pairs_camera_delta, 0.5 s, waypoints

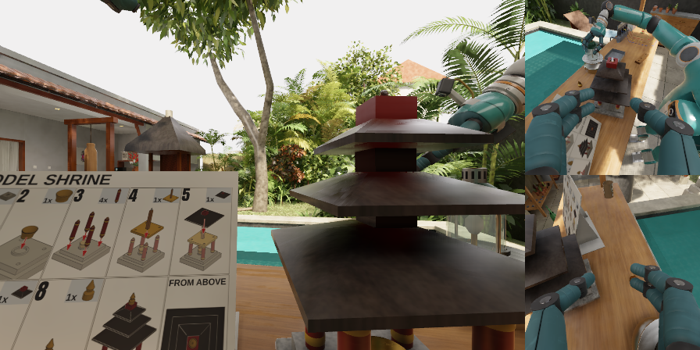R 258 -17 399, -74 64 22, 31 2 95, 49, tips 0 -34 145, 12 33 146, -12 33 147. L -115 -171 181, 83 53 19, 22 0 -98, 50, tips 0 34 145, 12 -33 147, -12 -33 147. Base. Head -18 0. Camera 1109, 0 -100 0

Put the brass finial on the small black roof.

R: position x=-7 y=+14 z=+13 rotation rx=-1.2 ry=-0.2 rz=-4.7 grip=-18 thumb thumb_x=+0 thumb_y=+11 thumb_z=-2 index index_x=+0 index_y=-9 index_z=-1 middle middle_x=+0 middle_y=-10 middle_z=-2 | L: position x=+0 y=+0 z=+0 grip=+1 thumb thumb_x=+0 thumb_y=+0 thumb_z=+0 index index_x=+0 index_y=+0 index_z=+0 middle middle_x=+0 middle_y=+0 middle_z=+0 | base forward=+0 left=+0 turn_left=+0.0
